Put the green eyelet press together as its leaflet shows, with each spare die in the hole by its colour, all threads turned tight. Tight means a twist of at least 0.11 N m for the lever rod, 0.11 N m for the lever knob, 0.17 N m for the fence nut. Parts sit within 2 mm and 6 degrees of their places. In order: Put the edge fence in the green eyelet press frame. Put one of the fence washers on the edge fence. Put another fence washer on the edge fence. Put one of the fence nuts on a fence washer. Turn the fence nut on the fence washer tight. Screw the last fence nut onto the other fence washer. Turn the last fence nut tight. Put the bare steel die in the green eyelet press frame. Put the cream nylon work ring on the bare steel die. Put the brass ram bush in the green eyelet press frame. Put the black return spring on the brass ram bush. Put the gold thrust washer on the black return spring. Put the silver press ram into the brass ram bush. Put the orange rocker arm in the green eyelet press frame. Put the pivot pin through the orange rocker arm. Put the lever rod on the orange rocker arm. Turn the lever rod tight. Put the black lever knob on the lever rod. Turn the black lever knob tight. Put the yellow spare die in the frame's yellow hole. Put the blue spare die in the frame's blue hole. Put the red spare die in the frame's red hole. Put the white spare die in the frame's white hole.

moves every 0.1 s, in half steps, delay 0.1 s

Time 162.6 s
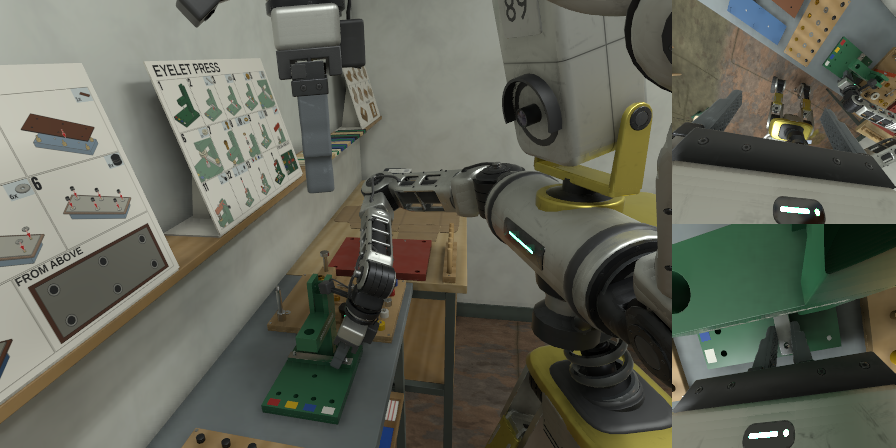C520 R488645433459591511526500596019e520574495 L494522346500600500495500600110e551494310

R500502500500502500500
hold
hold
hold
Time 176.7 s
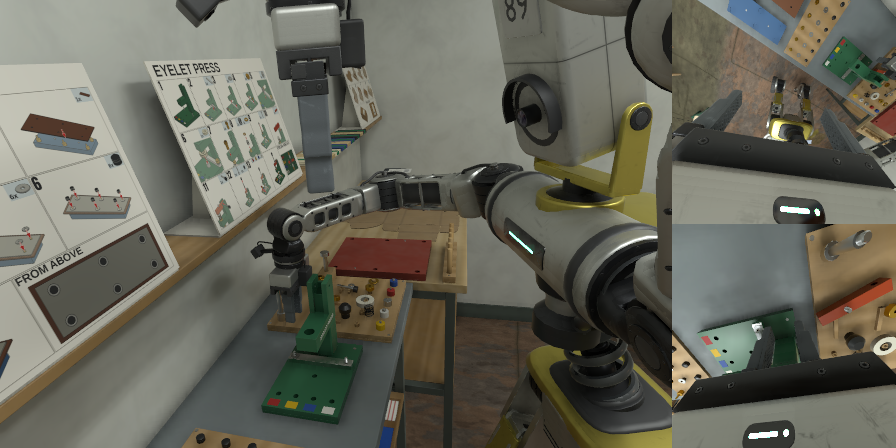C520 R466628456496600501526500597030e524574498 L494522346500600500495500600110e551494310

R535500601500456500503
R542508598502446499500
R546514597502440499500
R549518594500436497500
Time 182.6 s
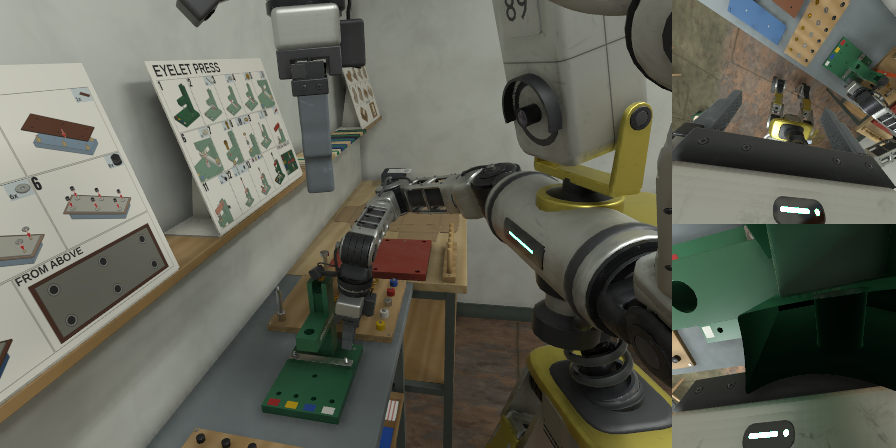C520 R493636433485599504523500597017e529578501 L494522346500600500495500600110e551494310

R497512490
hold
R500500500
hold
hold
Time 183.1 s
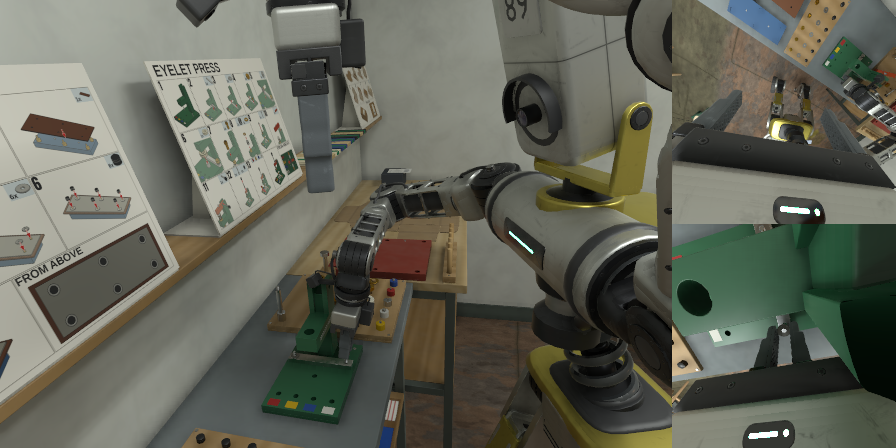C520 R492638431485599504526500597017e525581497 L494522346500600500495500600110e551494310

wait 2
R500506500500502500500
R500510500
R500512500
R500512500499500498500
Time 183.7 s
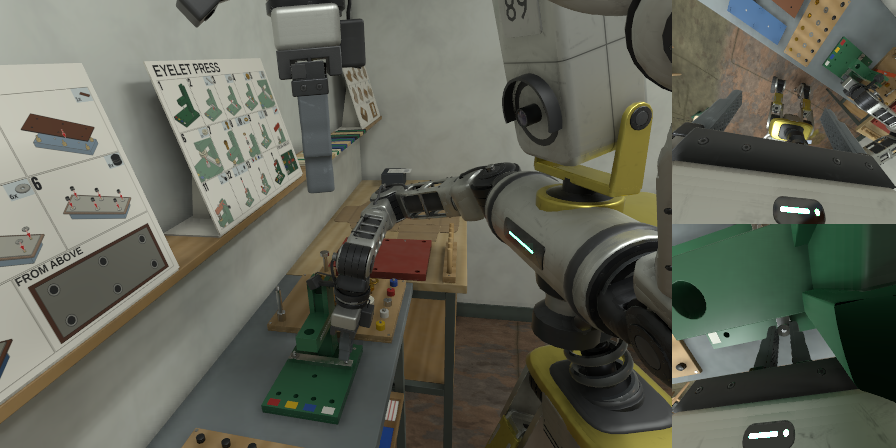C520 R492639431485599504527500596017e525581497 L494522346500600500495500600110e551494310

R500518500
R500522500
R500516500
hold
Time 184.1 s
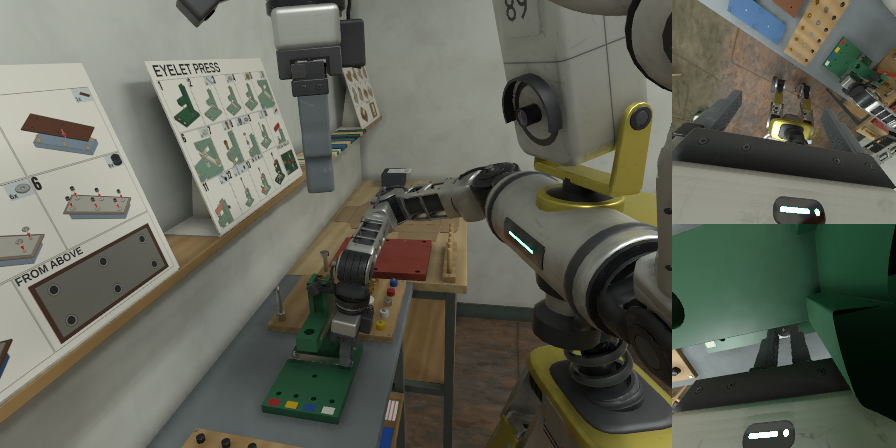C520 R492643431485599504527500596017e526583497 L494522346500600500495500600110e551494310

hold
R500500500500500500510
hold
hold
hold
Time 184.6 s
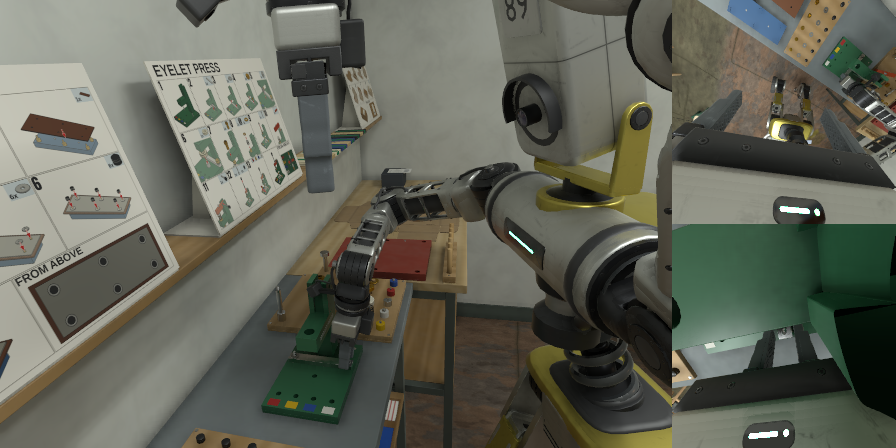C520 R492643431485599504527500596027e526583497 L494522346500600500495500600110e551494310

R501496502
R505482506500496500500
R513464515499488498500
R526460541496478498503
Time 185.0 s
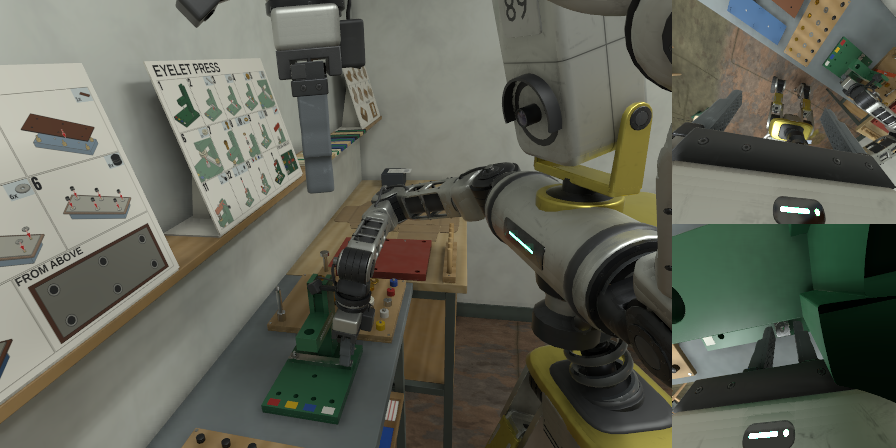C520 R493641432485599503525500597027e526582497 L494522346500600500495500600110e551494310

R540464571493470495506
R538472593491462489500
R527480602492458481504
R507490609494452474500
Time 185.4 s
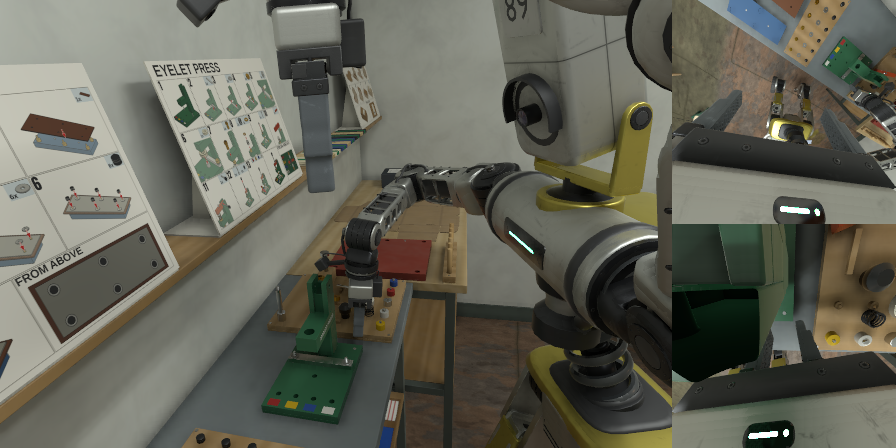C520 R501634448491600495501505600037e542573509 L494522346500600500495500600110e551494310

R490496610496446470504
R472502607499442470500
R459504604503438472500
R451508603505436478500
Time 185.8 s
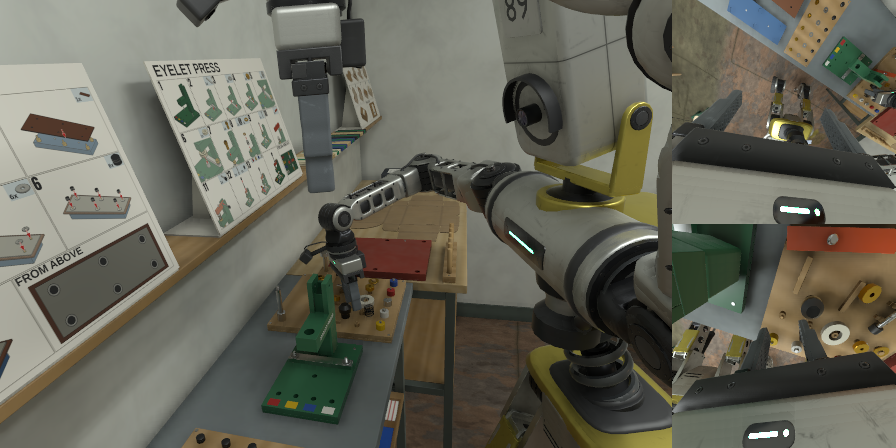C520 R497633471515599494464511593041e550568513 L494522346500600500495500600110e551494310

R447510599504434483500e453510481
R449510589505436488500e456502482
R454510577505442493500e459504482
R473516549505462496500
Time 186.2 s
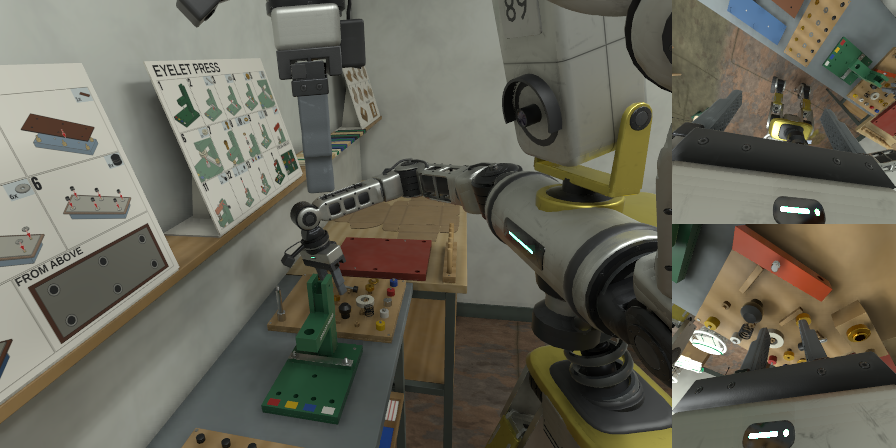C520 R487635491526596506428516568041e541570510 L494522346500600500495500600110e551494310

R494522521503482497500
R502518506
hold
hold
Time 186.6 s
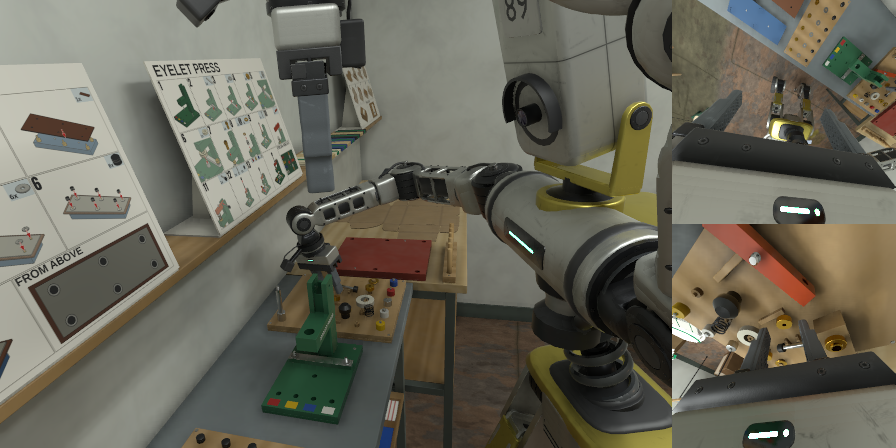C520 R485638496527596510420517558041e539571508 L494522346500600500495500600110e551494310

hold
hold
R503514500503500500500
R508526501504500502500
R510528502504498502500
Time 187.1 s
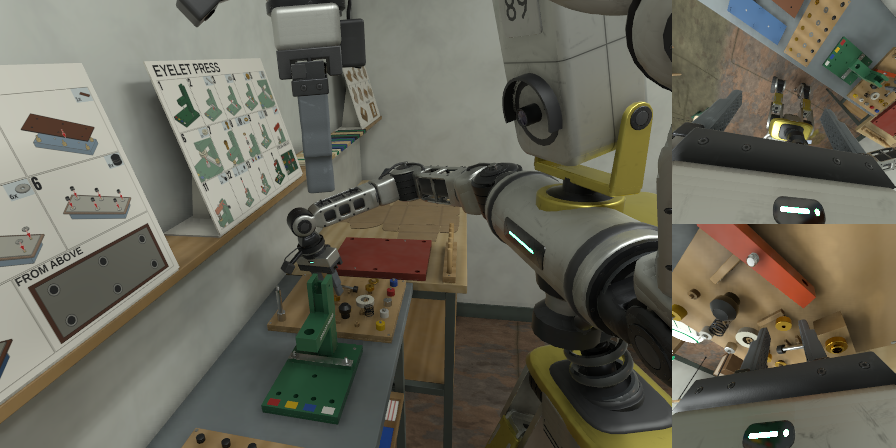C520 R485640496527596511420515559041e539572508 L494522346500600500495500600110e551494310

R508522504
R504512502
hold
hold
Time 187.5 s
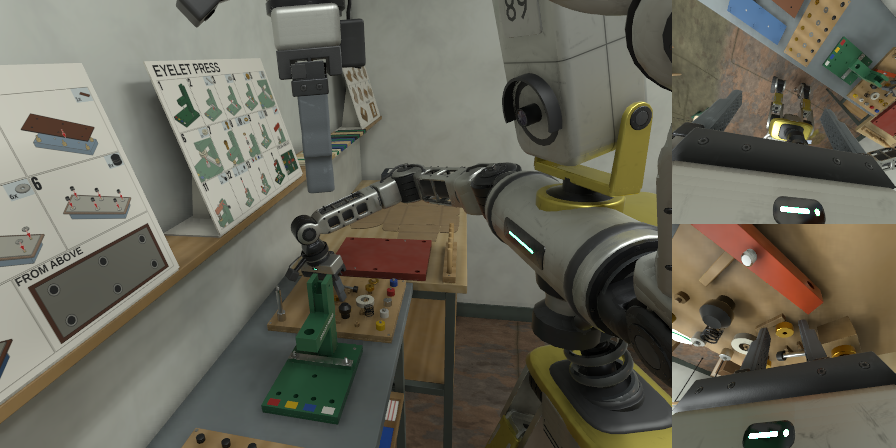C520 R487644496526596513420514558041e539573508 L494522346500600500495500600110e551494310

R500500500500502500460
hold
R500500500500500500500
hold
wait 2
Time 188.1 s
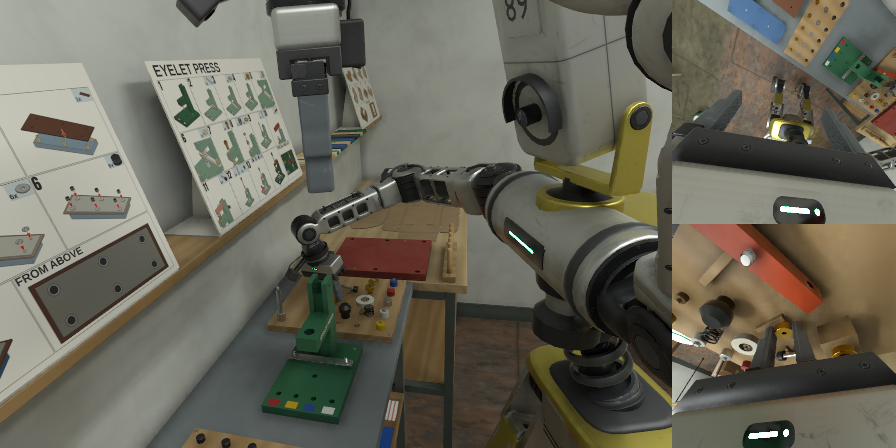C520 R487644496526596513420514559024e540573508 L494522346500600500495500600110e551494310

R499486496502504499500
R497472487503510497500
R491466461509526495500
R486468433514544491500
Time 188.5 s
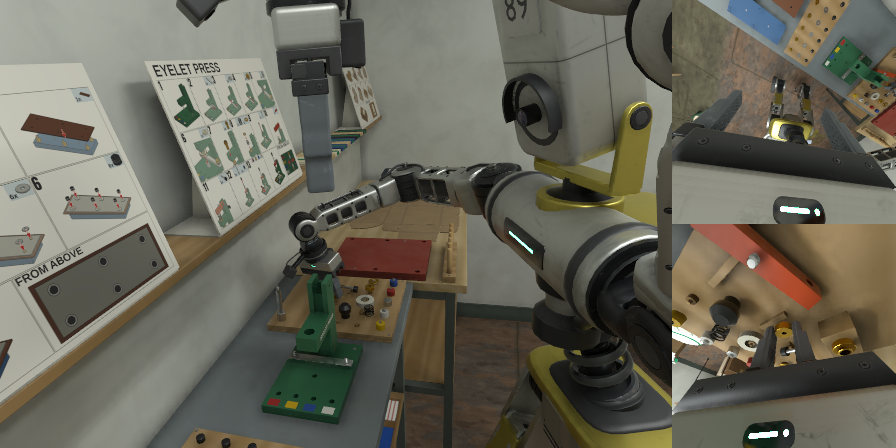C520 R486640494528595513424514563024e539572508 L494522346500600500495500600110e551494310

R480474416515554490500
R473480411514558489500
R469490409513560487500
R466498409511560488500e436512441
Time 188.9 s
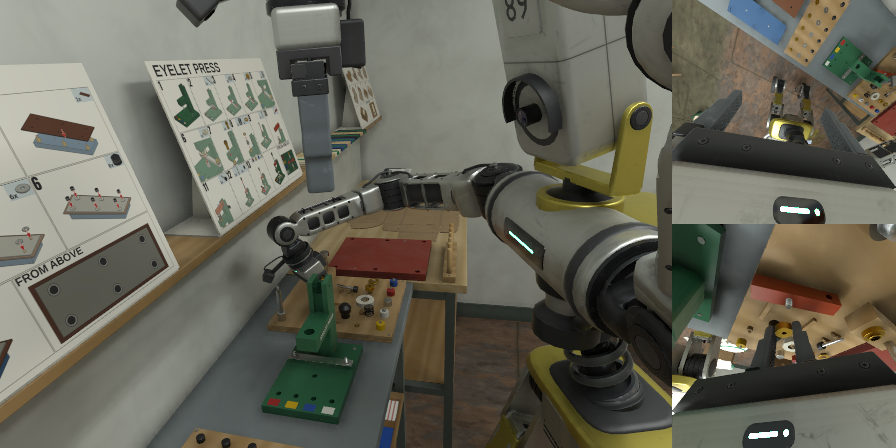C520 R481635477540591509456510589024e527575501 L494522346500600500495500600110e551494310

R460508408509556492500
R455514408509548495500
R455512408509532498500
R454504410507516499500
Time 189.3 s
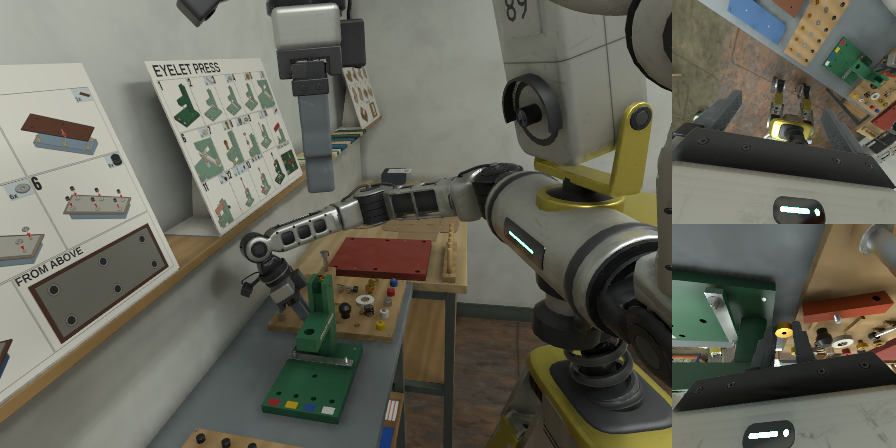C520 R473637457547588499493505600024e514578487 L494522346500600500495500600110e551494310

R462492417506502498500
R473486429505496496500
R486494455503496497500
R493506479502500499500
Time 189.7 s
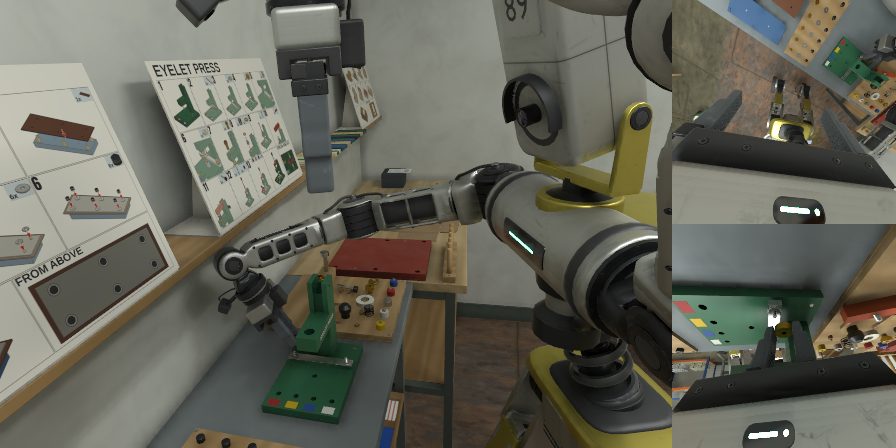C520 R465635440549587502495501600024e505579470 L494522346500600500495500600110e551494310

R499508496
hold
hold
R500500500
hold
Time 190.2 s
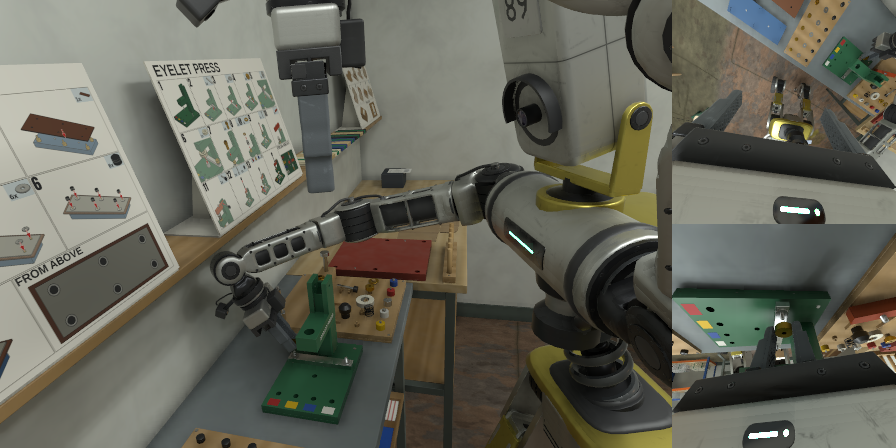C520 R465636439549587502495500600024e503579467 L494522346500600500495500600110e551494310

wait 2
R500504500502500499500
R502508499
R502512499
R500514500
R500516500
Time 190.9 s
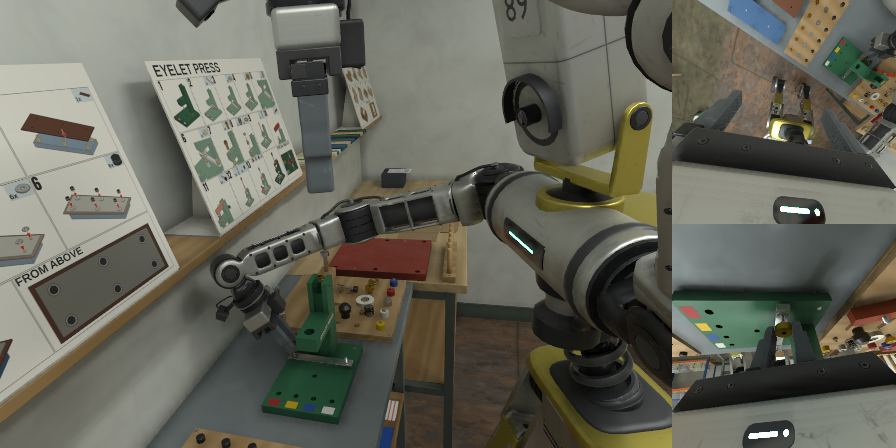C520 R465638439550587503495500600024e503580466 L494522346500600500495500600110e551494310

R500516500
hold
hold
hold
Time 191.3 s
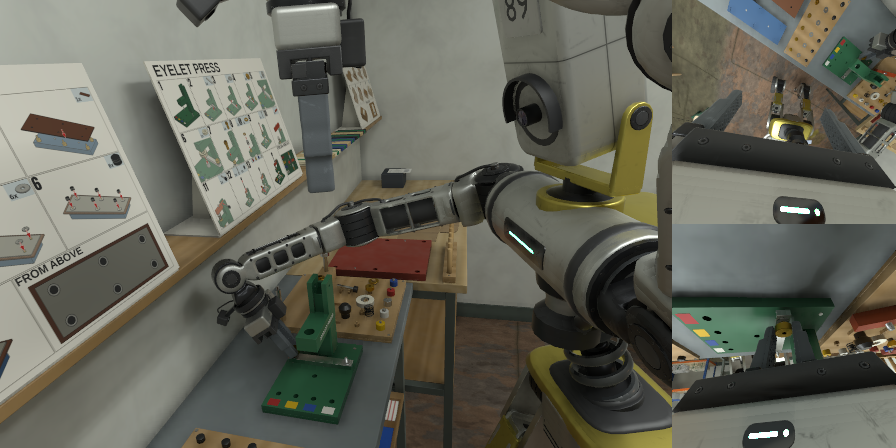C520 R465640439550587503495500600023e503581466 L494522346500600500495500600110e551494310

R500504500501520502500
R499504498501540502500
R499502498500552500500e511502529
R499502498500552500500
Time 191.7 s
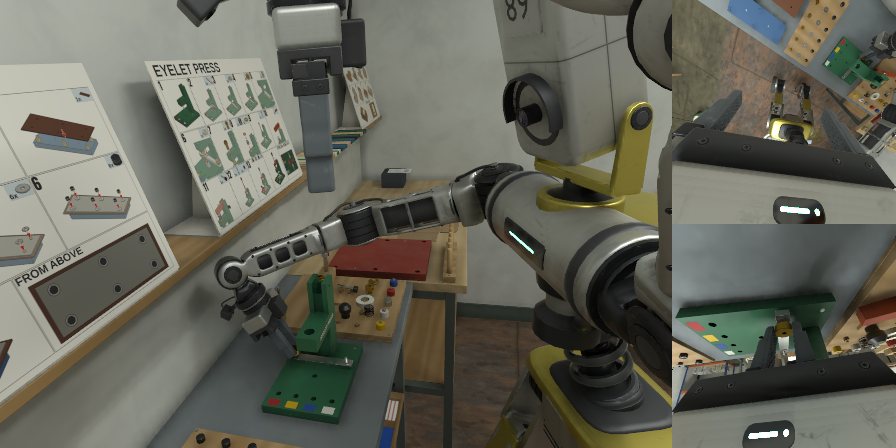C520 R465640439549587494514500599023e504582468 L494522346500600500495500600110e551494310

R499502498500548500500
R499502498500540500500
R499502498500524500500
R499502498500510500500
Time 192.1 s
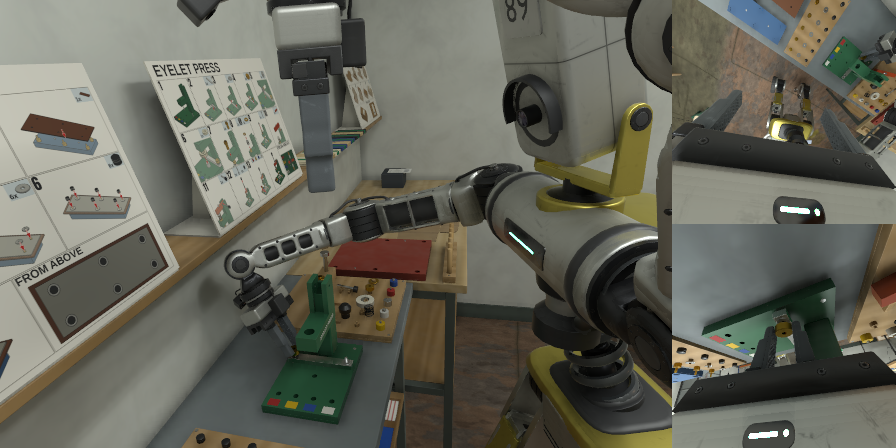C520 R465640439545587478544500590023e508583474 L494522346500600500495500600110e551494310

hold
hold
R499502498500500500510
R499502498500500500505
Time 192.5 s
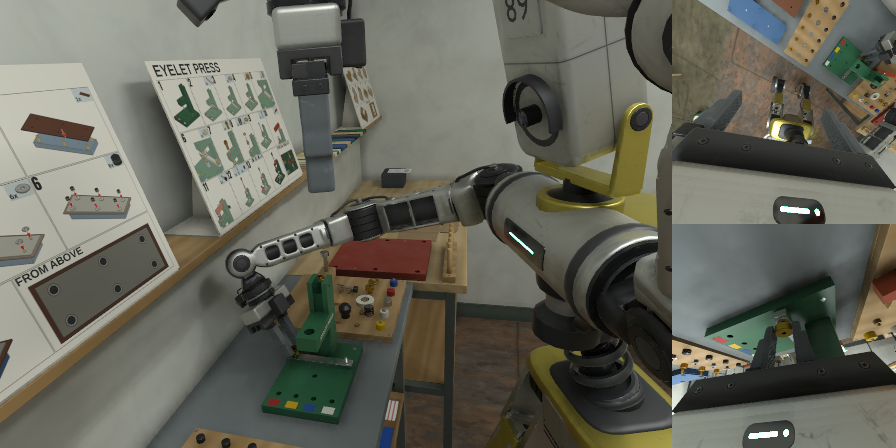C520 R465640439544587478546500589023e508583475 L494522346500600500495500600110e551494310

hold
hold
R494502502
R480506504
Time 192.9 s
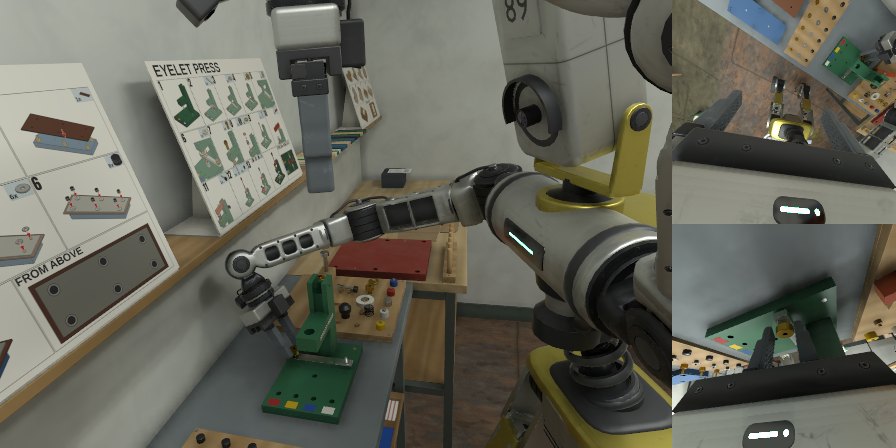C520 R465641439544587477546500589028e508583475 L494522346500600500495500600110e551494310

R490506498500498500500
R523502484498494501500
R539502481498492501500
R529500494498490501500
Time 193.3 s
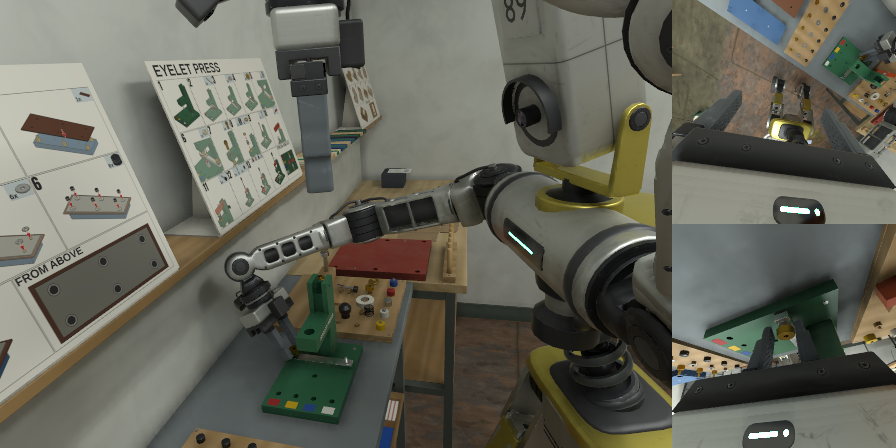C520 R466642438545587479543500590028e508583474 L494522346500600500495500600110e551494310

R500500513499490498500
R465500524499490498500
R456500516500490500500
R473500499501490502500
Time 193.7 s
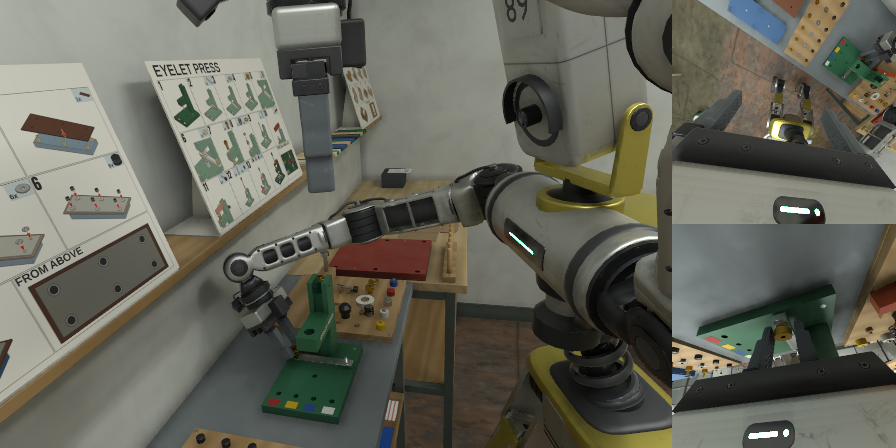C520 R464642440547586481536501593028e507583473 L494522346500600500495500600110e551494310

R504500486501490502500
R536500481500490500500
R545500486500490500500
R531500500500490500500
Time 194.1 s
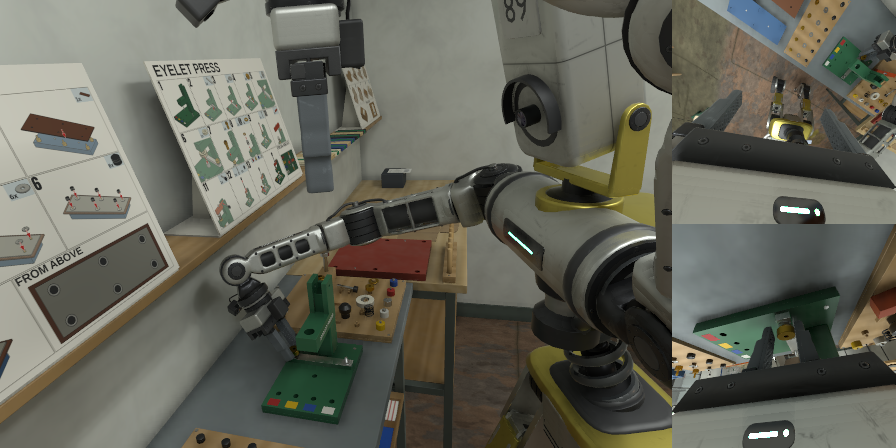C520 R467642438548587485529500596029e506583471 L494522346500600500495500600110e551494310

R497500513500490500500
R463500518499490498500
R455500509499490498500
R472500497502490499500
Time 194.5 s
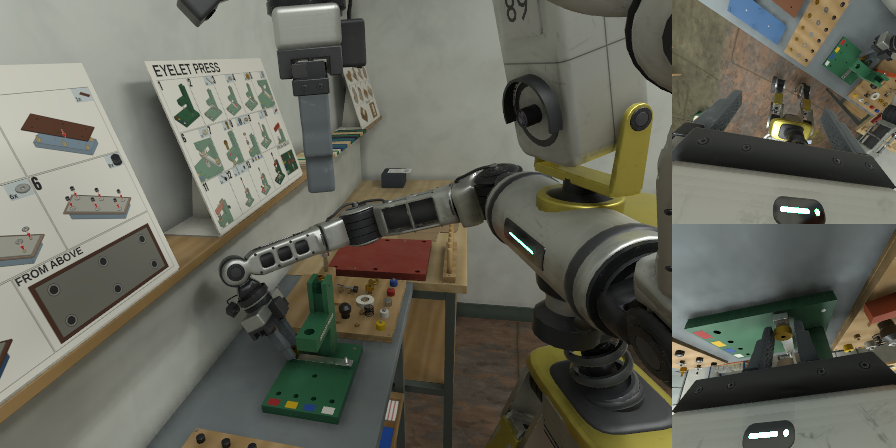C520 R464642440549586489522501598028e506583470 L494522346500600500495500600110e551494310

R504500486501490502500
R538498487501490502500e515500540
R549500493500490500500
R529500504499490498500
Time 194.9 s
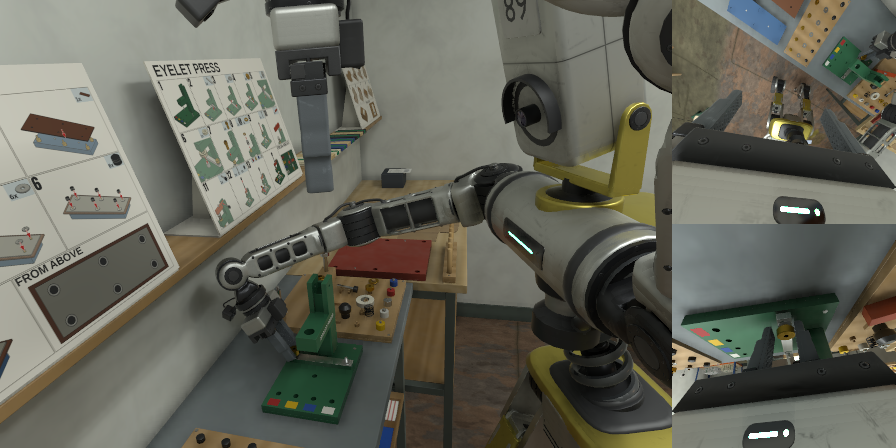C520 R467642438549587493514500599028e505582468 L494522346500600500495500600110e551494310

R495500512499490498500
R461500512500490500500
R454500501500492500500
R474500493
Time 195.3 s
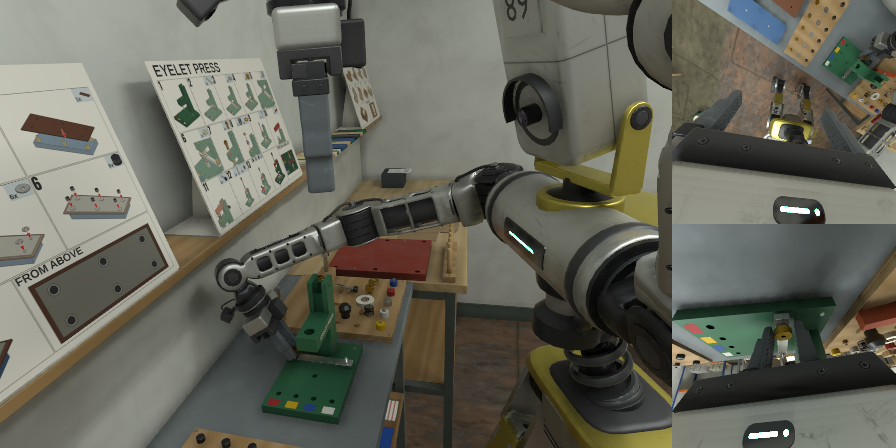C520 R464642440550587497507500600028e504582467 L494522346500600500495500600110e551494310

R507500486
R539500491
R547500497
R529500504
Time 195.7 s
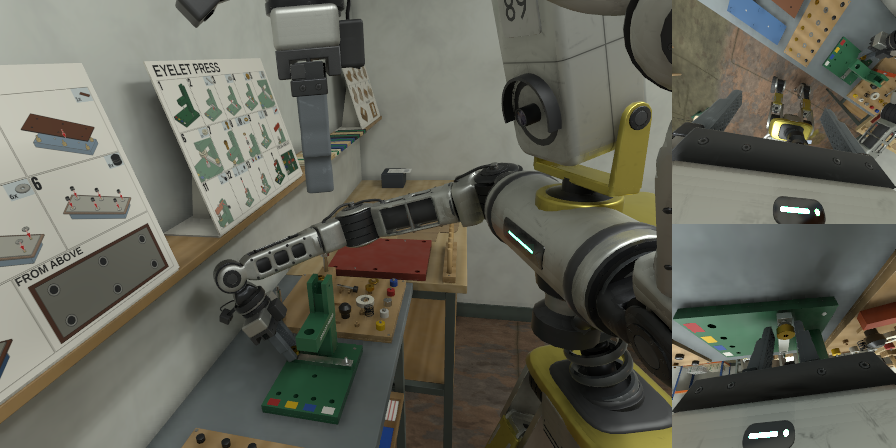C520 R467642438550587497506500600028e504582466 L494522346500600500495500600110e551494310

R495500512
R459500510
R453500500
R472500492
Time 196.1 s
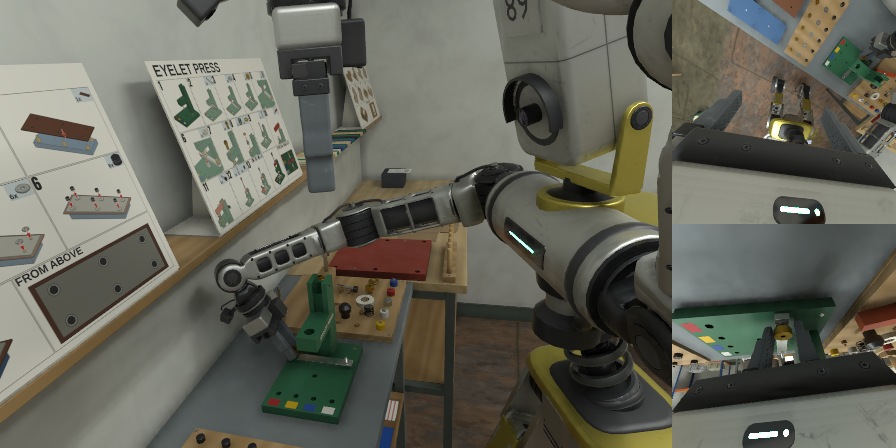C520 R464642440550586497506500600028e504582467 L494522346500600500495500600110e551494310

R507500486
R539500491
R547500497
R531498506
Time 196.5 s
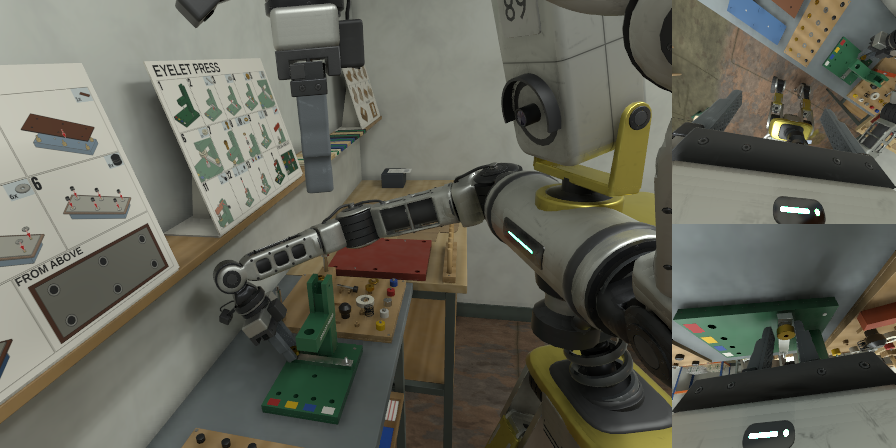C520 R467642438550587498506500600029e504582466 L494522346500600500495500600110e551494310

R496500511
R459500510
R454500501
R474500493
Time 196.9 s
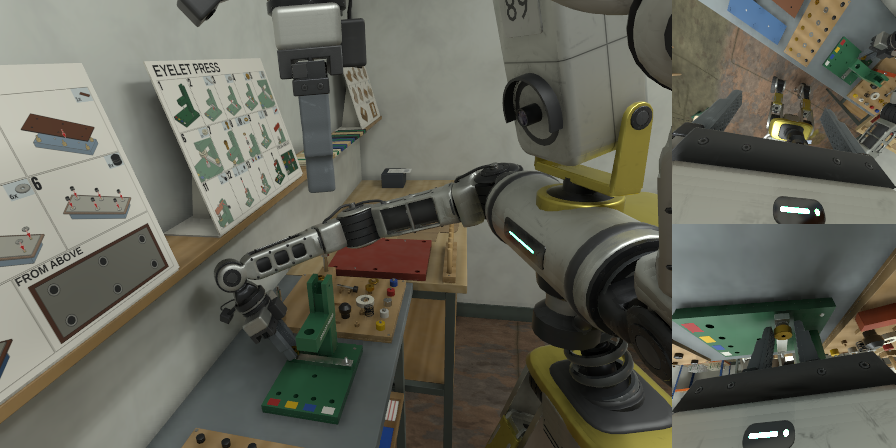C520 R464642440550586497506500600028e504582466 L494522346500600500495500600110e551494310

R507500486
R538500489e517504548
R547500497
R531500506
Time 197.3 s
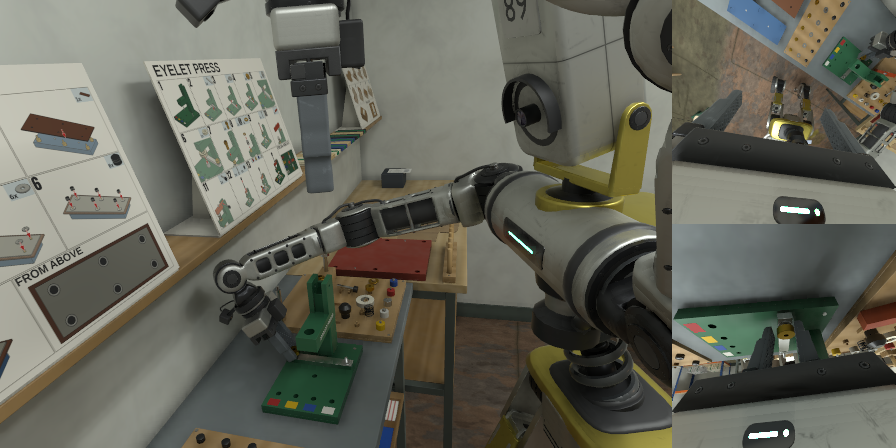C520 R467642438550587497506500600029e504582466 L494522346500600500495500600110e551494310

R510500510
R501500507
hold
hold
R473500505
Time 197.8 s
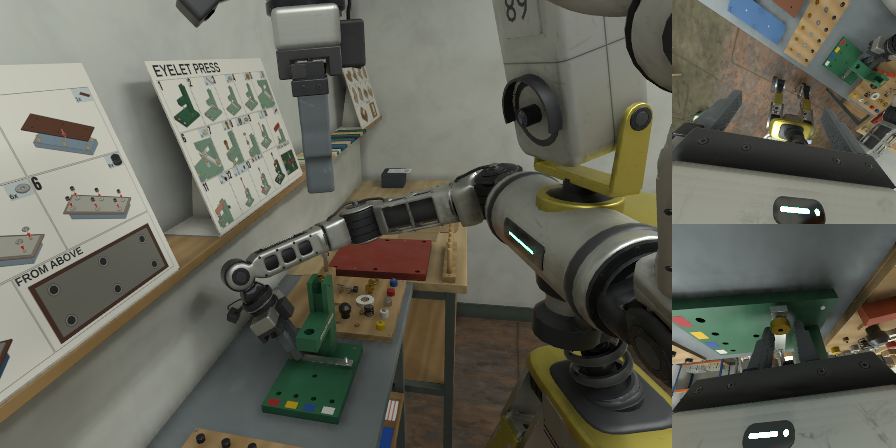C520 R469642439550587497506500600029e506583471 L494522346500600500495500600110e551494310

R450500505
R459500498
R487500487
R523500486
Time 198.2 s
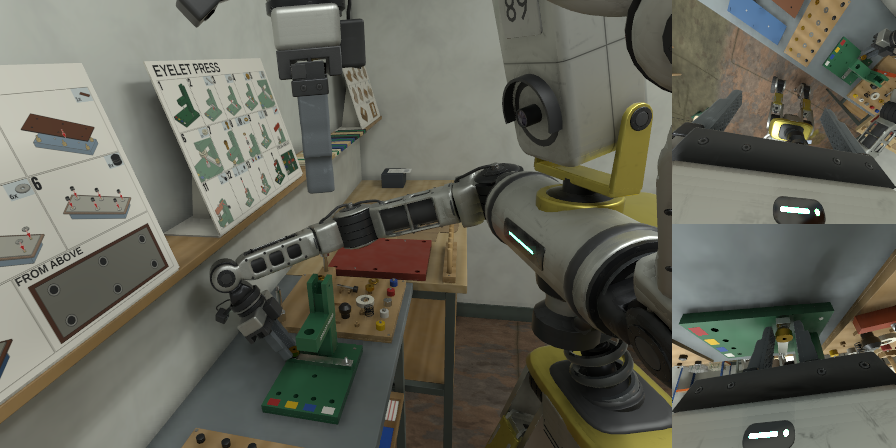C520 R462642439550586497506500600028e502581463 L494522346500600500495500600110e551494310

R546500493
R540500501
R515500508
R476500512
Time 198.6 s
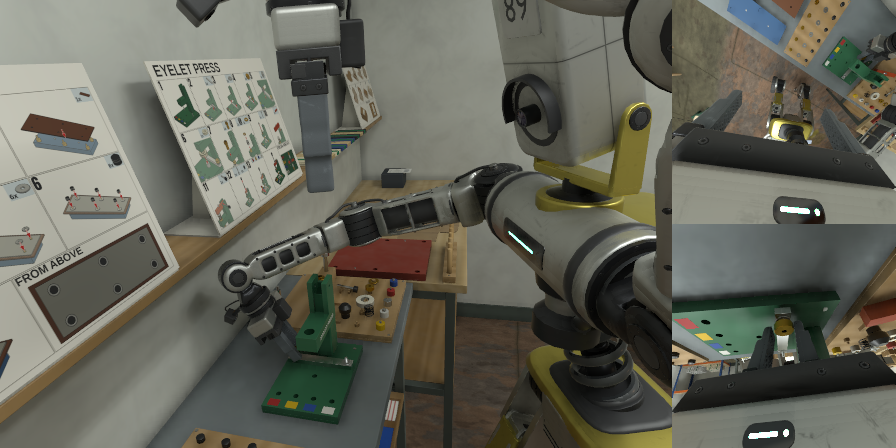C520 R468642438550587497506500600028e506583470 L494522346500600500495500600110e551494310

R454500507
R462500498
R487500487
R523500486
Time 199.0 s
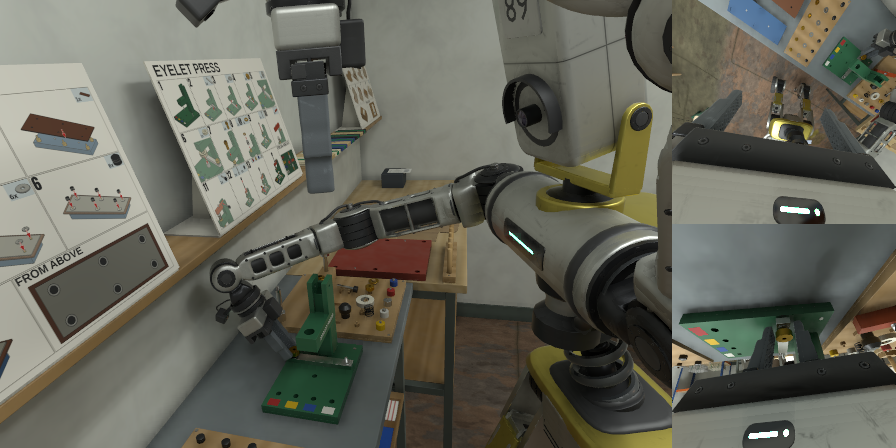C520 R462642439550586497506500600028e502582462 L494522346500600500495500600110e551494310

R547500495e524506561
R541500502
R515500511
R475500510
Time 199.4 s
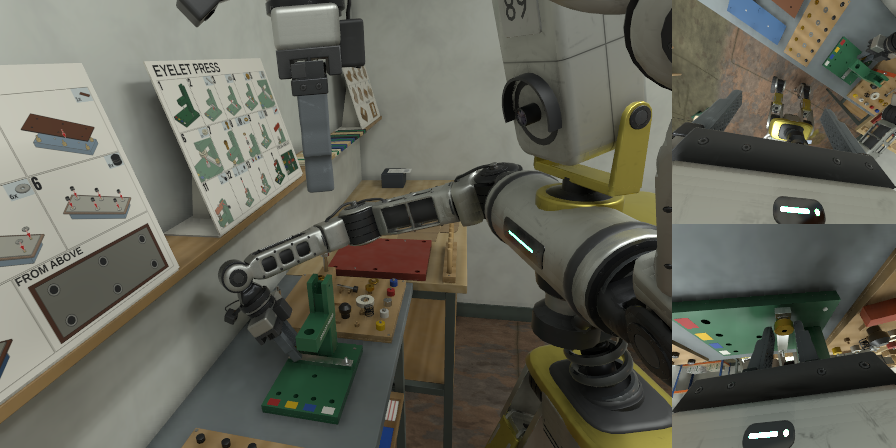C520 R469642439550587497506500600028e506582470 L494522346500600500495500600110e551494310

R453500505
R462500498
R488500489
R524500488
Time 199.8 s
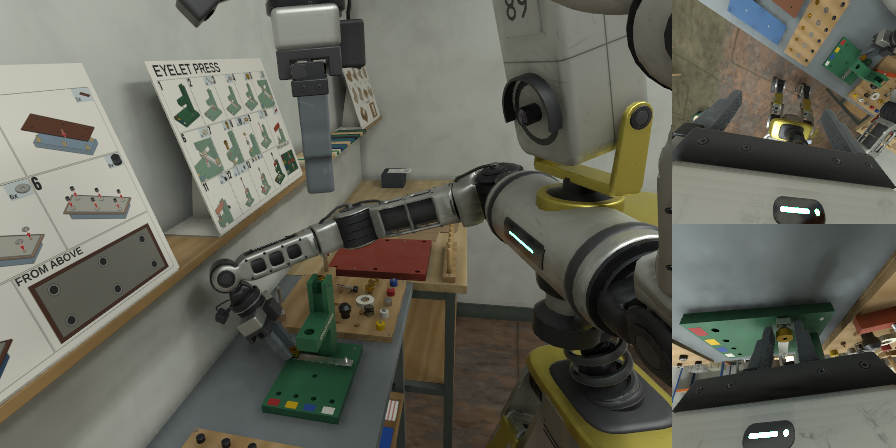C520 R463642440550586497506500600028e502581462 L494522346500600500495500600110e551494310

R547500495
R541500502
R515498508
R476500512
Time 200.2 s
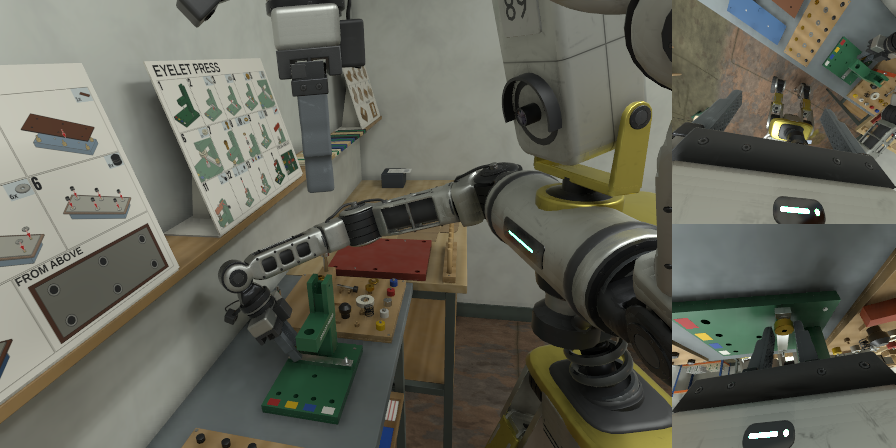C520 R469642439550587497506500600028e506583470 L494522346500600500495500600110e551494310

R453500505
R462500498
R488500489
R524500488
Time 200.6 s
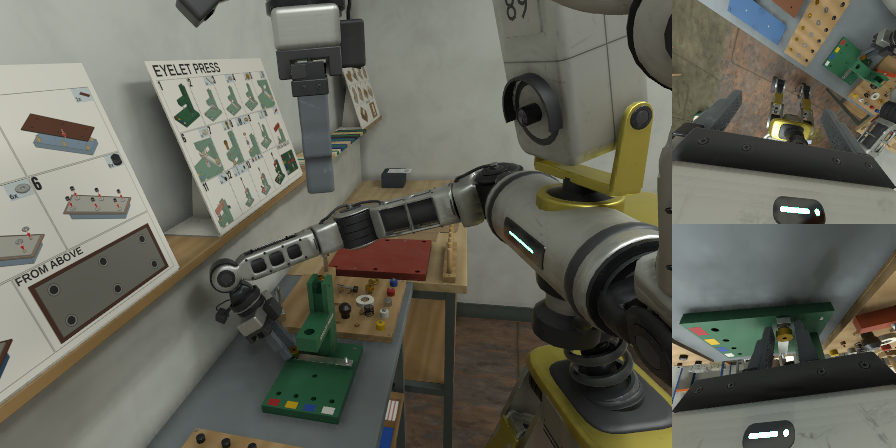C520 R462642439550586497506500600028e502581462 L494522346500600500495500600110e551494310

R546500493
R540500501
R513500510
R476500512
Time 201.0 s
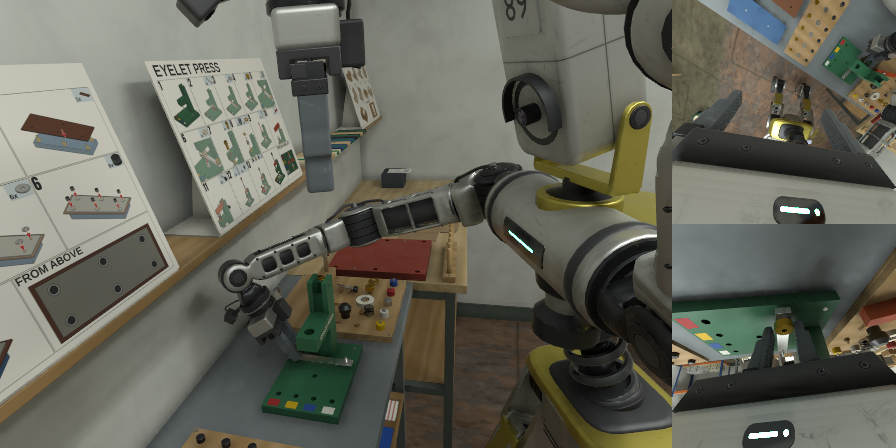C520 R469642438550587497506500600028e506583470 L494522346500600500495500600110e551494310

R453500505
R462500498
R488500489
R524500488e510500531
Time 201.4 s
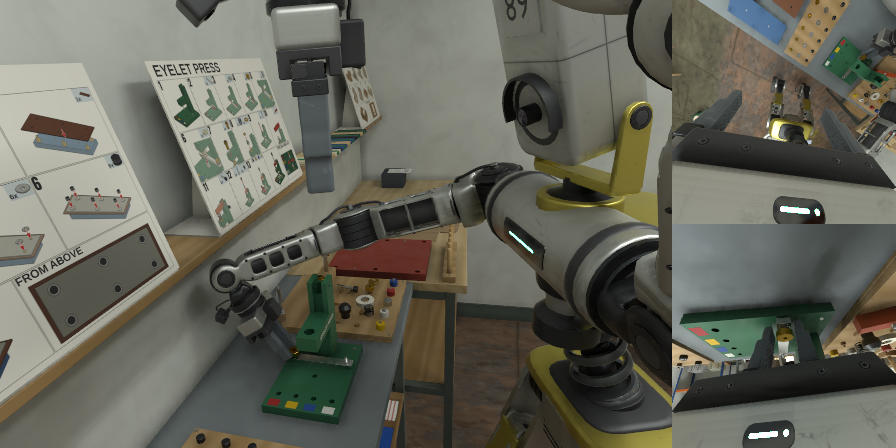C520 R462642439550586497506500600028e503582462 L494522346500600500495500600110e551494310

R547500495
R541500502
R515500508
R476500512
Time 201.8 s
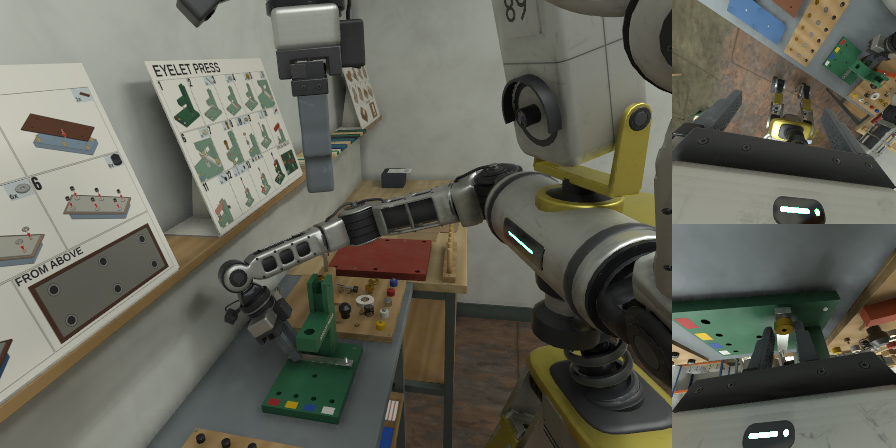C520 R469642438550587497506500600028e506583470 L494522346500600500495500600110e551494310

R453500505
R462500498
R488500489
R524500488
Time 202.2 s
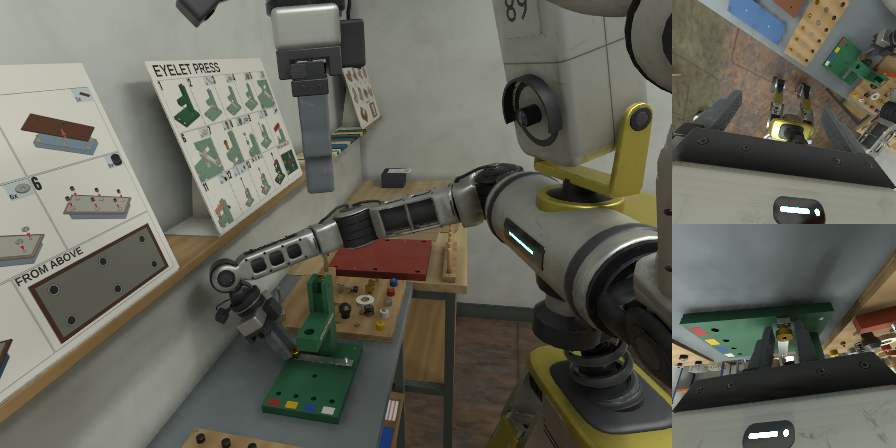C520 R462642439550586497506500600028e502581462 L494522346500600500495500600110e551494310

R546500493
R540500501
R519498510
R503500510
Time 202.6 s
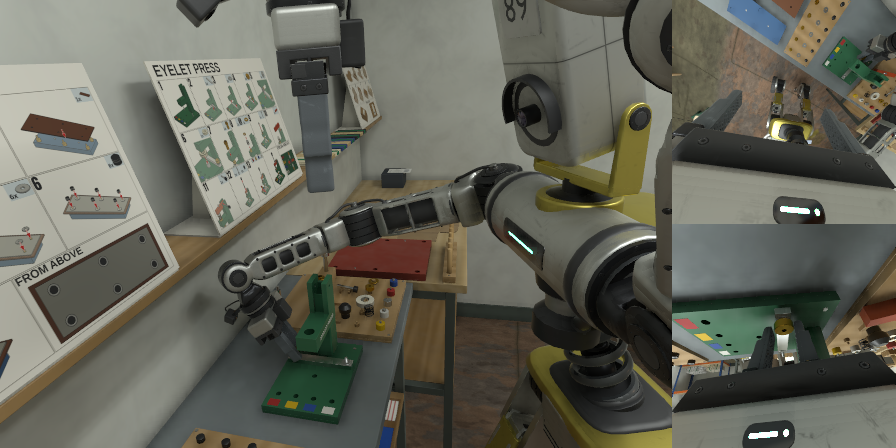C520 R468642438550587498506500600028e506583470 L494522346500600500495500600110e551494310

hold
hold
hold
R473500505
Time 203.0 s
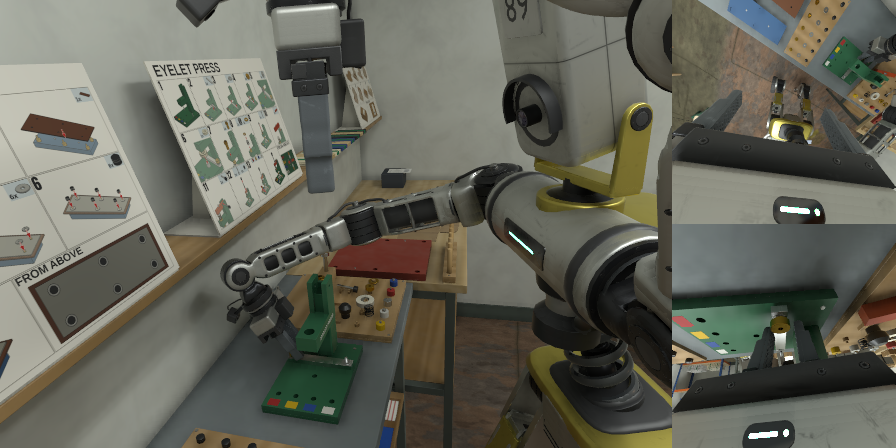C520 R469642439550587497506500600029e506583471 L494522346500600500495500600110e551494310

R450500505
R459500498
R487500490
R524500488
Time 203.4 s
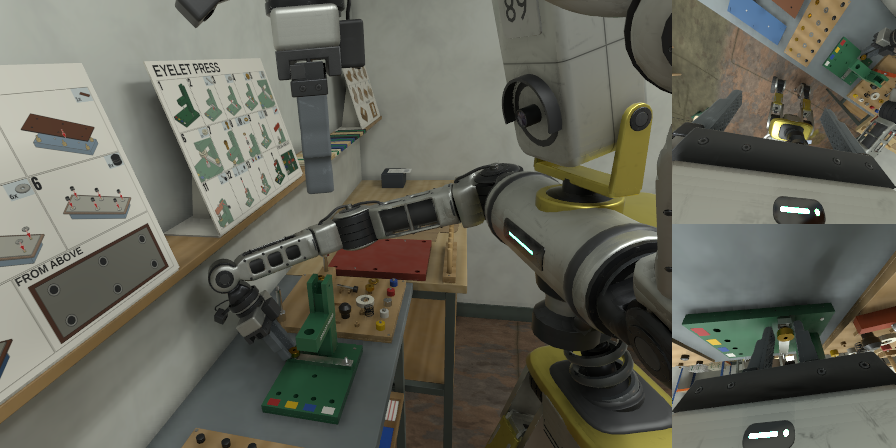C520 R462642439551586497506500600028e502582462 L494522346500600500495500600110e551494310

R547500495
R541502500
R513500510
R476500512
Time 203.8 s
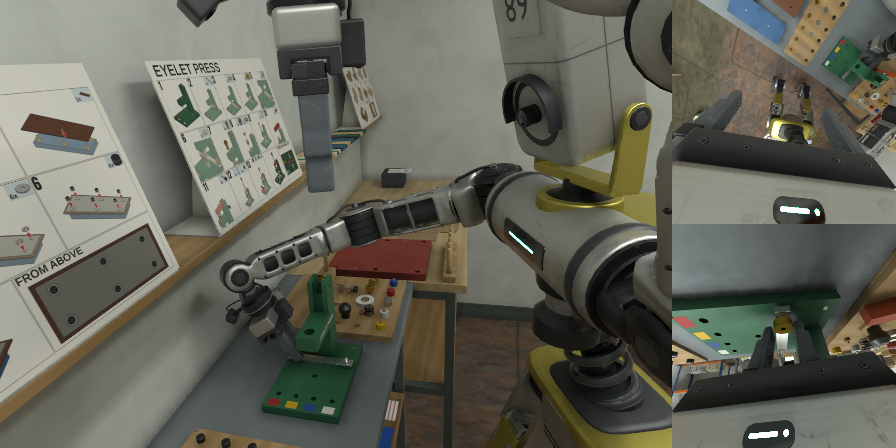C520 R469642439550587497506500600028e506584470 L494522346500600500495500600110e551494310

R451500507
R461500496
R487498487
R524500488e511502529
